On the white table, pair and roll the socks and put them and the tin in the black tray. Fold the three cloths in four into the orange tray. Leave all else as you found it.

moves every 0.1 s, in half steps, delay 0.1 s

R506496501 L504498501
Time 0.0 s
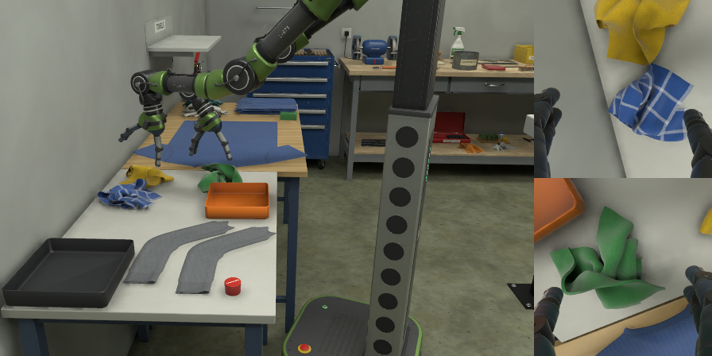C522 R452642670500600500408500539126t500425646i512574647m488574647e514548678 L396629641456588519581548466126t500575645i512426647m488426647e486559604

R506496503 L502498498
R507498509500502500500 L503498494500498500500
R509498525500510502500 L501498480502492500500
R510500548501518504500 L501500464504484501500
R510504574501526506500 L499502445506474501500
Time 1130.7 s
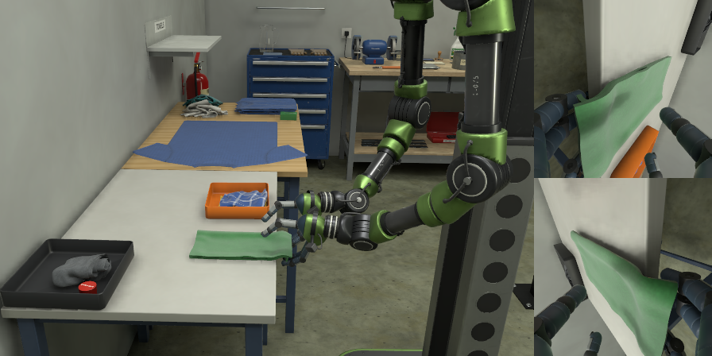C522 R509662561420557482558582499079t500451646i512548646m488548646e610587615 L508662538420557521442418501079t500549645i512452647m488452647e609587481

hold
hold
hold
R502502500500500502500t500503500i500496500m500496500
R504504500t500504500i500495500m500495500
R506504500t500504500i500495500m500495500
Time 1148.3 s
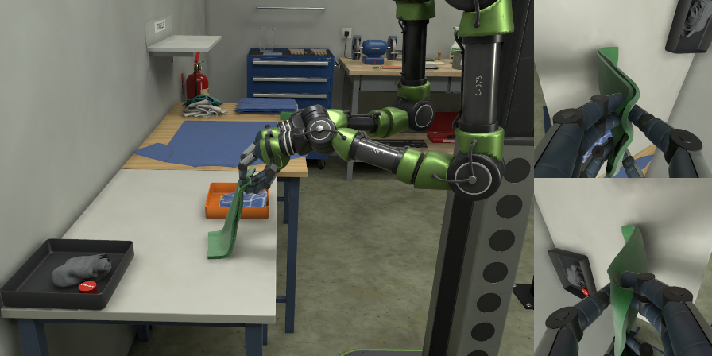C522 R488620561446582482584555498000t500490647i512506648m488506648e610588609 L488617539447582520416446501001t500511646i512494648m488492648e608588487

R456434501502500484500 L452434501500500482500
R458438499500500484500 L454438501500500484500
R460440501500500486500 L456442501500500486500i500519490
R460446501500500486500 L458446501500500488500
R462448501500500488500 L460448501500500488500
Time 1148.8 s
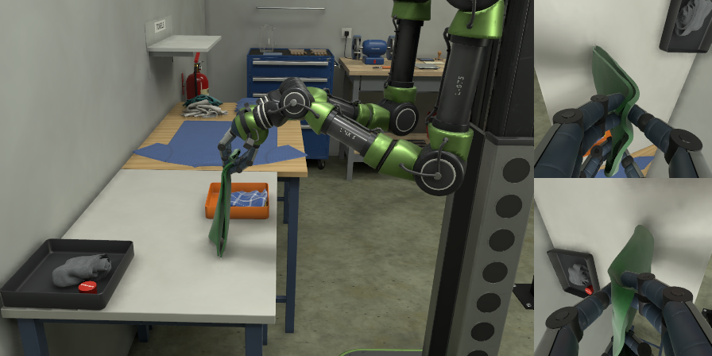C522 R477606561457589482590543499000t500490646i512506648m488506648e593589601 L477602539459589519409458501001t500510646i512493648m488491648e589589496

R462452501500500488500 L462450503500500488500
R464452501500500488500 L462452501500500488500
R464454501500500488500 L464456501500500488500
R468458501500500490500 L466458501500500490500
R474464500500500492500 L472464500500500492500
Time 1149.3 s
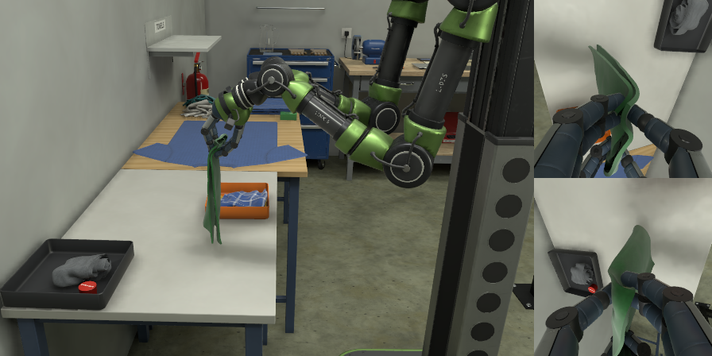C522 R470597561465592482593536498000t500491646i512506648m488506648e581587597 L469594540466592520406465501001t500510646i512493648m488491648e577587500

R482472500500500494500 L480472500500500494500
R490482500500500496500 L490482500
R496490500 L496490500500500498500
hold
hold
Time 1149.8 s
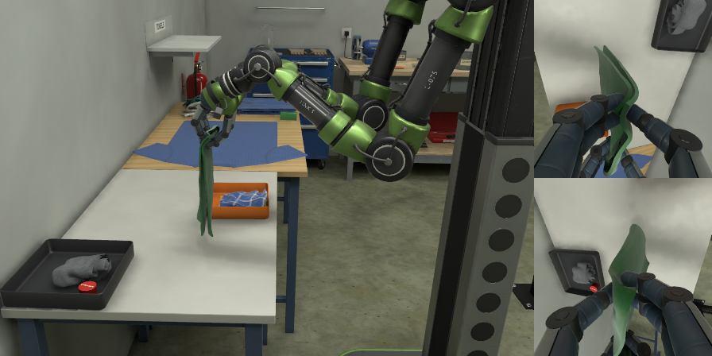C522 R466592561469593482595531499000t500491646i512506648m488506648e573585595 L464588540470593520405469502001t500510646i512493648m488491648e569584503

hold
hold
R502498500
hold
hold
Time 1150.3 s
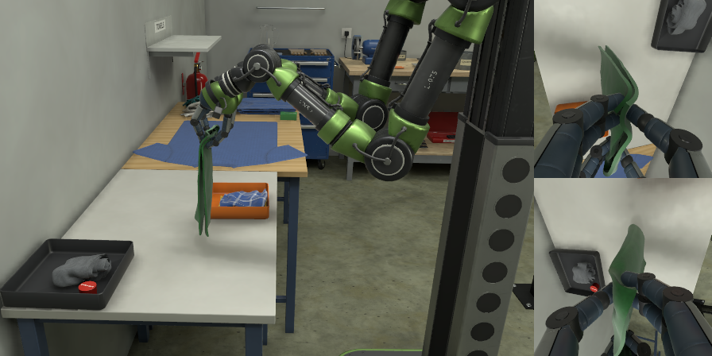C522 R465592561469593482595531499000t500491646i512506648m488506648e573585595 L464588540470593520405469502001t500510646i512493648m488491648e569584503

hold
hold
hold
hold
hold
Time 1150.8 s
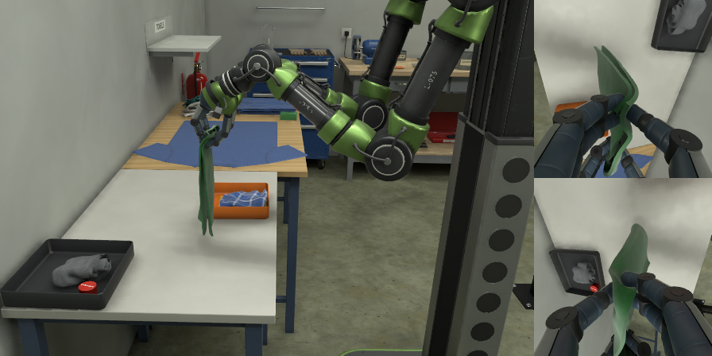C522 R465592561469593482595531499000t500491646i512506648m488506648e573585595 L464588540470593520405469502001t500510646i512493648m488491648e569584503

hold
hold
hold
hold
hold
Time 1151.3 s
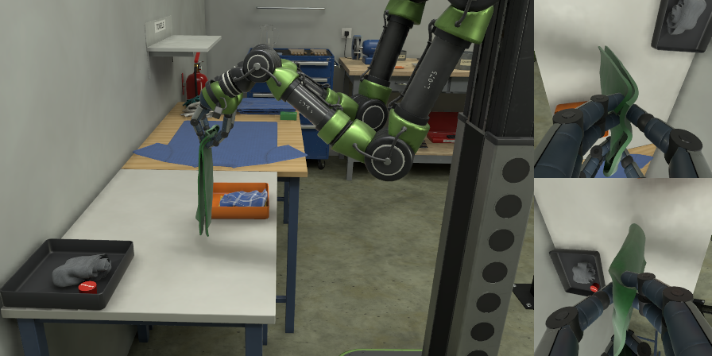C522 R465592561469593482595531499000t500491646i512506648m488506648e573585595 L464588540470593520405469502001t500510646i512493648m488491648e569584503

hold
hold
hold
B502495500
B505485500
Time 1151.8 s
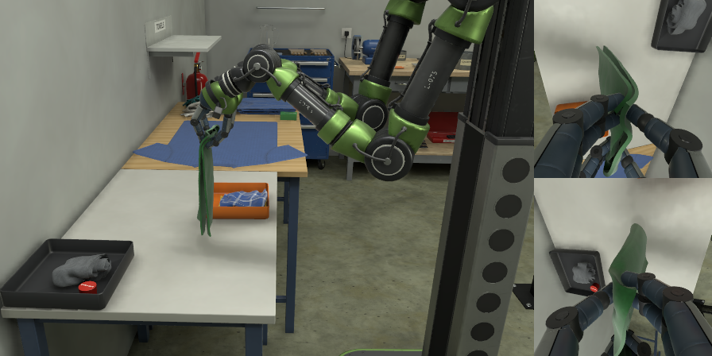C522 R465592561469593482595531499000t500491646i512506648m488506648e573585595 L464588540470593520405469502001t500510646i512493648m488491648e569584503

B508473500
B512462500
B515452500
B517445501
B519440501
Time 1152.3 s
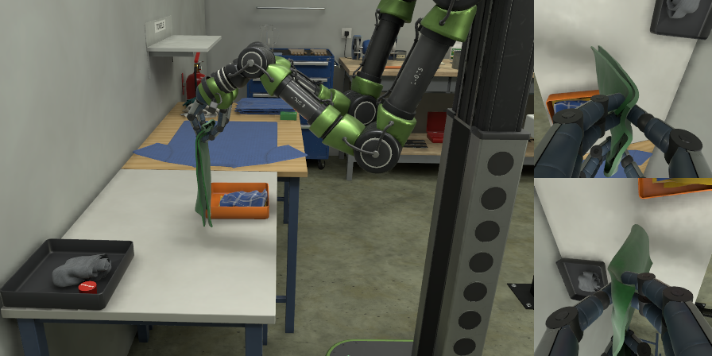C522 R461592577469593482595531499000t500491646i512506648m488506648e568585611 L460588555470593520405469501001t500510646i512493648m488491648e564584519

B520437500
B519437500
B518440500
B518444500
B516450500
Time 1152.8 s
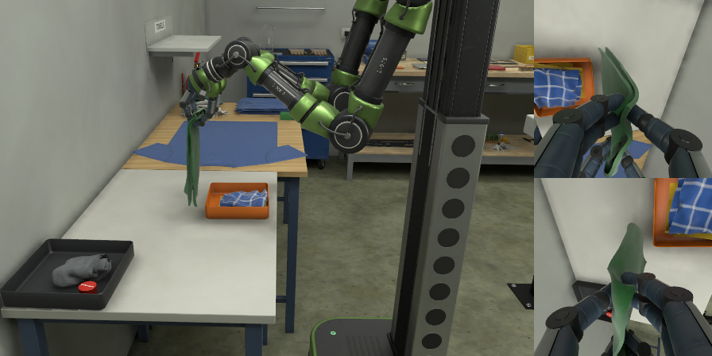C522 R451592610469593481595531499000t500491646i512506648m488506648e558585643 L450588588470593519405469501001t500510646i512493648m488491648e554584551

B513459501
B510469500
B506480500
hold
hold
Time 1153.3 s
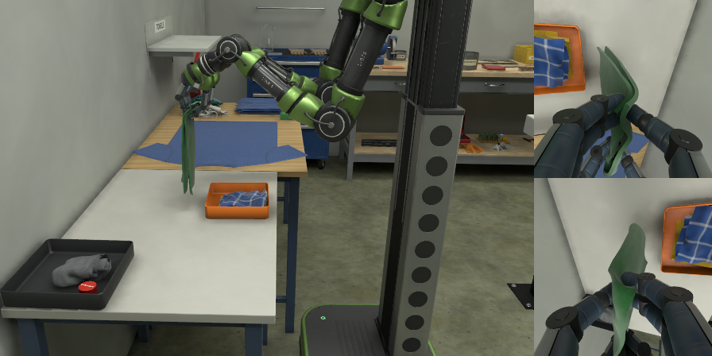C522 R444592631469593481595531499000t500491646i512506648m488506648e552585664 L443589609470594519405469501001t500510646i512493648m488491648e548584571

hold
hold
hold
hold
hold
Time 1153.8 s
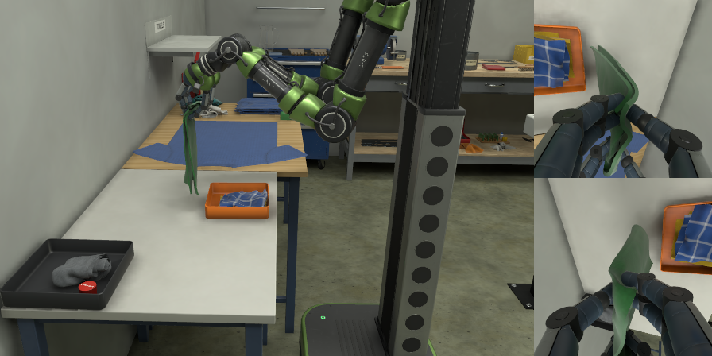C522 R445592629469593482595531499000t500491646i512506648m488506648e552585664 L444588607470593520405469501001t500510646i512493648m488491648e548584572

hold
hold
hold
hold
hold
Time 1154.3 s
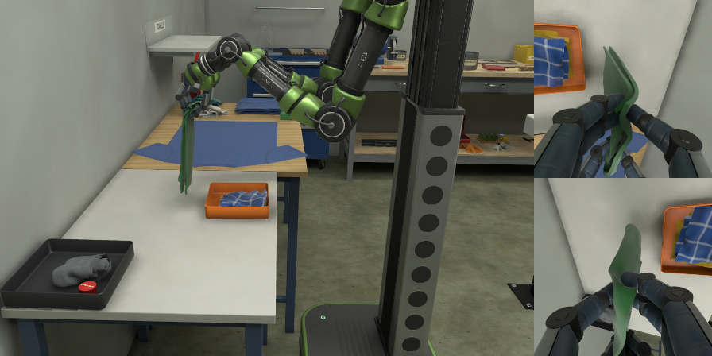C522 R445592630469593482595531499000t500491646i512506648m488506648e552585664 L444588608470593519405469501001t500510646i512493648m488491648e548584572

hold
hold
hold
hold
hold
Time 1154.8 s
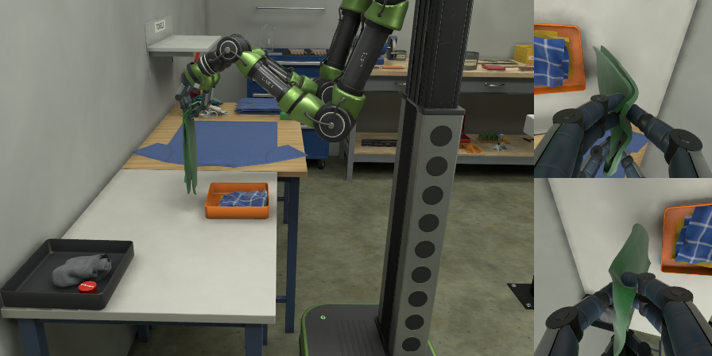C522 R445592630469593482595531499000t500491646i512506648m488506648e552585664 L444588608470593519405469501001t500510646i512493648m488491648e548584572

hold
hold
hold
hold
hold
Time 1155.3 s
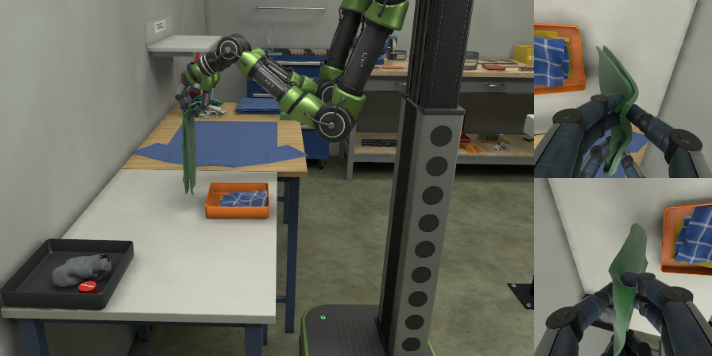C522 R445592630469593482595531499000t500491646i512506648m488506648e552585664 L444588608470593519405469501001t500510646i512493648m488491648e548584572

hold
hold
hold
hold
hold
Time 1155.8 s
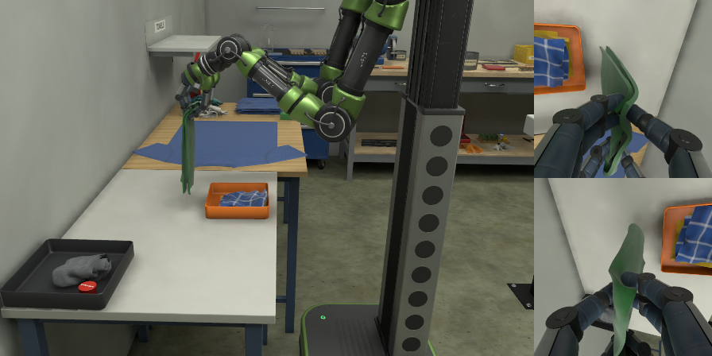C522 R445592630469593482595531499000t500491646i512506648m488506648e552585664 L444588608470593519405469501001t500510646i512493648m488491648e548584572

hold
hold
hold
hold
R504500500 L504500500
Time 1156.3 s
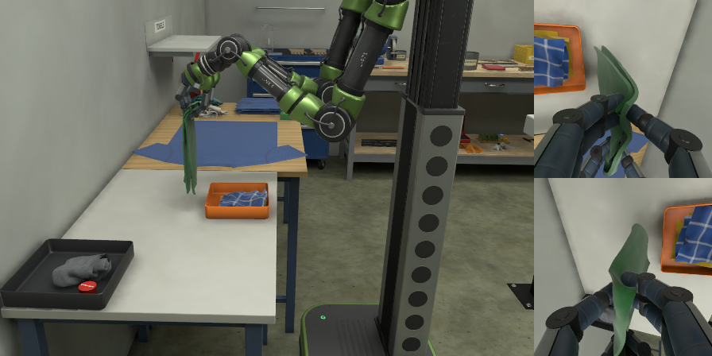C522 R445592630469593482595531499000t500491646i512506648m488506648e552585664 L444588608470593519405469501001t500510646i512493648m488491648e548584572

R504502500 L504502500
R506506500 L508506500
R510512502 L510510502
R514520502500500498500 L516518502
R518524502 L518524502500500498500
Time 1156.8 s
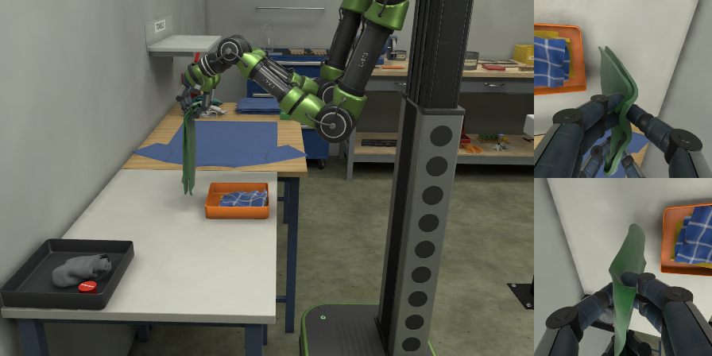C522 R445593630469593482595531499000t500491646i512506648m488506648e553585664 L445590608470593519405469501001t500510646i512493648m488491648e549584571

R520528502 L522528502
R522530504500500498500 L524528502
R524530504 L526528502
R528530502 L530528500
R532530500 L534528500
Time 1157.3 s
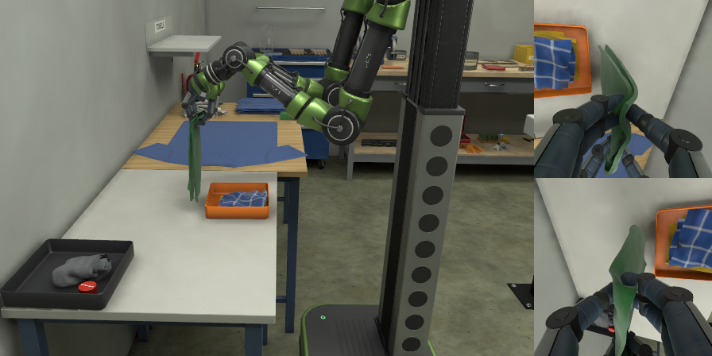C522 R450600631471594482595530499000t500491646i512506648m488506648e559587666 L449596609471594519405470501001t500510646i512493648m488491648e556586570

R536528499 L538526499500500498500
R538526499 L540526499
R540526499 L540526499
R540526499 L540526499
R542526499 L540528499
